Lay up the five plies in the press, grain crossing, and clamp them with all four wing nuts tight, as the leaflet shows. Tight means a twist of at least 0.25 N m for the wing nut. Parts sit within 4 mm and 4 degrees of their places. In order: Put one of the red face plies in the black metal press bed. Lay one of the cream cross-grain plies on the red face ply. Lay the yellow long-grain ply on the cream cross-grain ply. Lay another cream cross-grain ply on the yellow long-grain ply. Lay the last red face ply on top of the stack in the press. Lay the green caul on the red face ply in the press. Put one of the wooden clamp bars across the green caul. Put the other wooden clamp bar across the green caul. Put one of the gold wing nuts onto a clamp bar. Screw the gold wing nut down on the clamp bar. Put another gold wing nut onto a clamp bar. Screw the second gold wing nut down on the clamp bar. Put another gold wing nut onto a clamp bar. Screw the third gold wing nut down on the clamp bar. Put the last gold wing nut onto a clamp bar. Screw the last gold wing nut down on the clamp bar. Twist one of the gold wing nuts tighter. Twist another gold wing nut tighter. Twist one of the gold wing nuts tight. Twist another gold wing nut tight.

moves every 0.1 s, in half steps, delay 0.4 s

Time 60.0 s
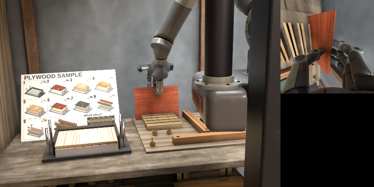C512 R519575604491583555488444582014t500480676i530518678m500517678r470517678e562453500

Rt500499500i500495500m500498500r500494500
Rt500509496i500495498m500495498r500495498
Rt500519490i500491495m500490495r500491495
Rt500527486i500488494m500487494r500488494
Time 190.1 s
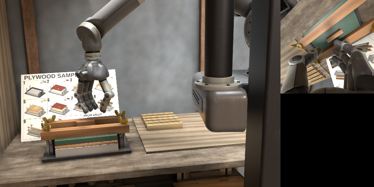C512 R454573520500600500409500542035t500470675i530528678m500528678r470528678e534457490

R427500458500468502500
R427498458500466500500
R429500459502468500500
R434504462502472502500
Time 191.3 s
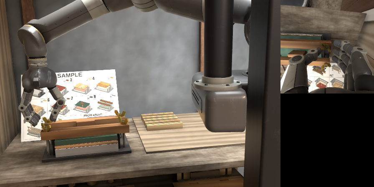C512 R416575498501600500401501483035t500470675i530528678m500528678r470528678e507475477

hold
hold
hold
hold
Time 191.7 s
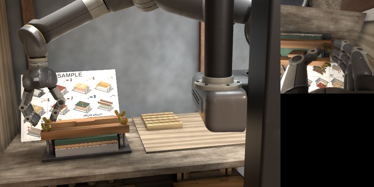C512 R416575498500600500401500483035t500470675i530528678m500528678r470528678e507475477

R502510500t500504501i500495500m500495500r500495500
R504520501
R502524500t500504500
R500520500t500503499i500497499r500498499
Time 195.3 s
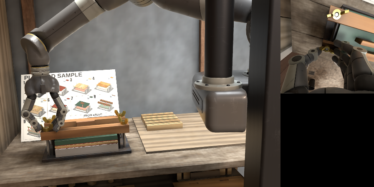C512 R417580497501600499593500538039t500469676i530528678m500531678r470529678e503472468

R502500502500406498500m500511505
R500500500500402500500m500510503e510508520
R500498498500402500500
R502500500500404500500
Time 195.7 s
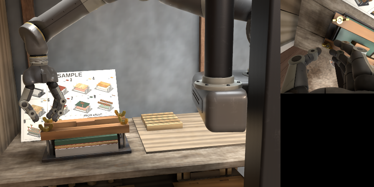C512 R416573498500600500576500564026t500470675i530528678m500518675r470529678e504469469

R500500500498404500500
R500500500498404500500
R502500500500404500500
R508500502500408500500
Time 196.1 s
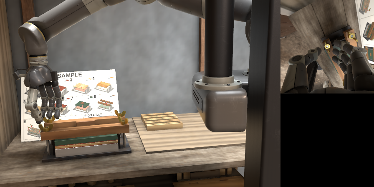C512 R416573498500600501512499599035t500470675i530528678m500528678r470529678e505471472

R540500506500430500500
R573500513500454500500e559450539
R591496515500464500500e571446541
R592498517500464500500e570450535
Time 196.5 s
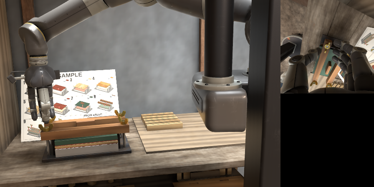C512 R416573498500600500449500586035t500470675i530528678m500528678r470529678e506472474

R589500514498464500500
R589500514498466500500
R591500515498466498500
R591500515498466498500
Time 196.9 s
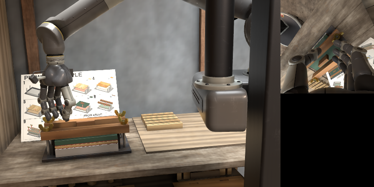C512 R434573502499600501419499558035t500470675i530528678m500528678r470529678e521460483

R589500516500466498500
R589500516500464500500
R589500516498464500500
R589502516498466498500e565482513
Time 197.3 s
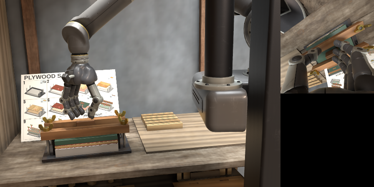C512 R454574505500600500406500534035t500470675i530528678m500528678r470529678e536451487

R581504515500468498500
R569506510498474498500
R540504506498486498500
R512502502
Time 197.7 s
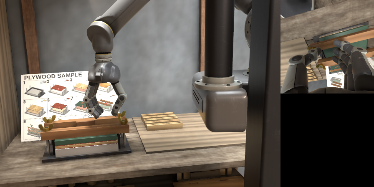C512 R471574508499600500401499510035t500470675i530528678m500528678r470529678e547446489

hold
R500500500500500500500
hold
hold
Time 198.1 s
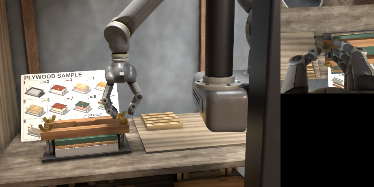C512 R483575510500600500400500494035t500470675i530528678m500528678r470529678e557443491

R500512500t500503500i500495500m500496500r500495500
R500522500t500504500m500495500
R500524500t500504500r500495500
R500520500t500501500m500499500r500499500
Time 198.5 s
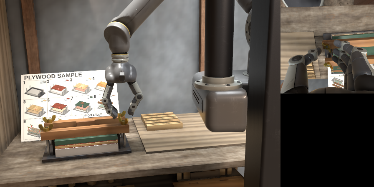C512 R483575510500600500400500494035t500470675i530528678m500528678r470529678e558443491

R500518500t500504499i500497499m500498499r500497499
R500518500500508500500t500501500i500499500m500499500r500499500
R500510500500544500500t500503499i500498499m500498499r500497499
R500502500500580500500t500505499i500497499m500497500r500497499
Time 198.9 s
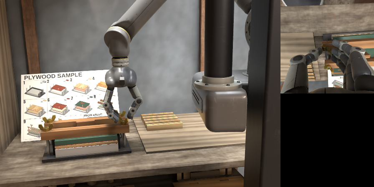C512 R483579510500600500400500494027t500473675i530523678m500524678r470524678e556445492

R500498500502596500500t500500501i500501500m500500501r500501500e483486484
R498498498500598500500m500501501
R498500498500598500500
R498500498500600500500
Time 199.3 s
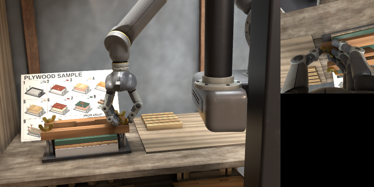C512 R484582511500600500404500527025t500475675i530521678m500523677r470521677e553445491

R498500498500600500500
R498500498500598500500
R498500498500598500500
R496500497502600500500
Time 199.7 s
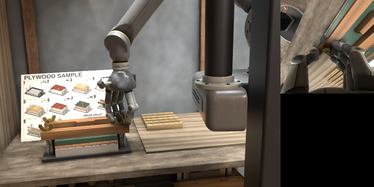C512 R484582511500600500440500580026t500474676i530523678m500523678r470523678e550443488

R496500499502600500500e478490477
R498500500500600502500m500499499
R498500502500600502500m500498499
R498500502500602500500
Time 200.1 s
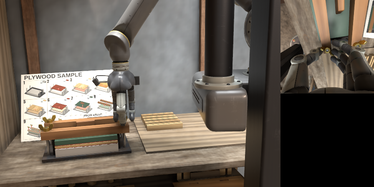C512 R484582510501600500521500598027t500475676i530523678m500524679r470523678e543439481

R498500500500602500500m500497499
R498500502500596500500m500496499
R494498507502564500500m500488497
R495498515502526498500t500502499m500493497
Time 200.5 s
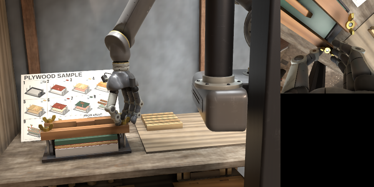C512 R484582510500600500576500565028t500474676i530523678m500525678r470523678e540438478

Rt500505499i500499500r500499500
Rt500507498i500497499m500494498r500497499
R498498520502496500500t500507498
R500498520502470500500t500504499i500500499m500495499r500499500
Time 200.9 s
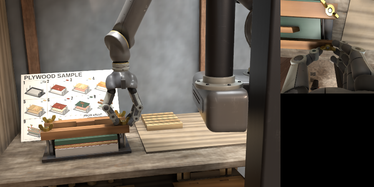C512 R484582508500600499599500516033t500474676i530523678m500530679r470523678e535437472

R500498520502444500500t500498500i500505501m500497500r500505501e520504521
R498498522504428503500t500493500i500508501m500499499r500507501e523506525
R493494525504428503500t500492501r500507501e522504521
R493482507500456500500m500496498r500504500
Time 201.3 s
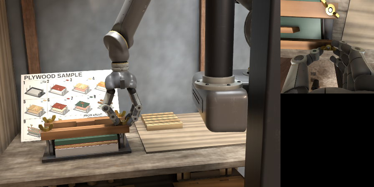C512 R483582508501600499598500520031t500476675i530520677m500530679r470521677e535437472

R496466501500484500500t500495501
R500460498
R502464498500492500500t500499500m500500501
R502480500500460500500t500501500
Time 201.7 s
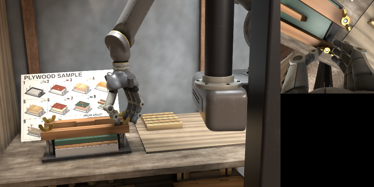C512 R484581511500600500577500563035t500470676i530528678m500529678r470528678e540437477

R500494500500424500500
R500500500500408500500
R500500502500406500500
R502500500500408498500
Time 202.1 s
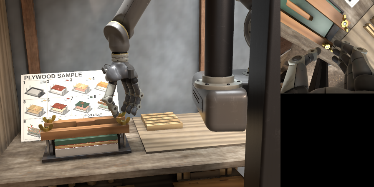C512 R483573510500600500572500570037t500468676i530528678m500528678r470528678e542434474

R502500500500406498500e525514528
R500500500498406500500
R500500500498408500500
R500500500500408500500
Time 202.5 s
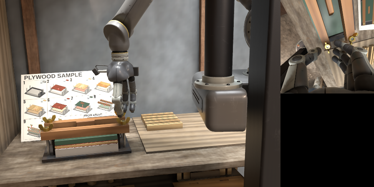C512 R483573510500600501502499600036t500469676i530528678m500529678r470529678e547435479

R500500498500406500500
R500500498500406500500
R502500500500408500500
R500500500500408500500
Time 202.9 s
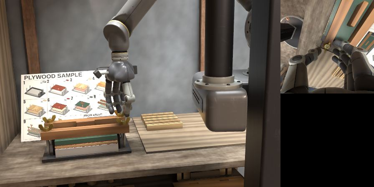C512 R483573511500600500435500576036t500469676i530528678m500529678r470529678e552438485

R500500500500406500500
R500500500500406500500e520520522
R494500501500412498500
R466500507500434500500
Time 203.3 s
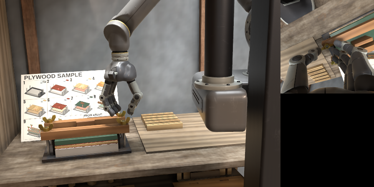C512 R483573510500600500401500514036t500469676i530528678m500529678r470529678e556441489

R432500513502456500500
R418502514504466501500
R416500513504468503500
R420498514504468503500
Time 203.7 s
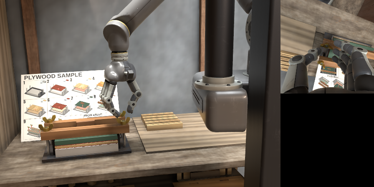C512 R482573511500600500410500456036t500469676i530528678m500529678r470529678e559444492

R420500514504468503500
R418500514505468503500
R418500514505468503500
R420500514504468503500e447548499
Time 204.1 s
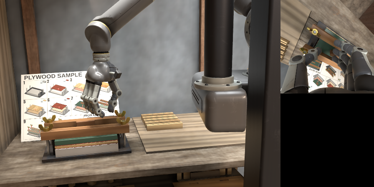C512 R464573514498600502426500433036t500469676i530528678m500528678r470529678e549452495

R420500514504468503500e448548495
R418500514505468503500e443548488
R418500514505468503500
R418498514505468503500
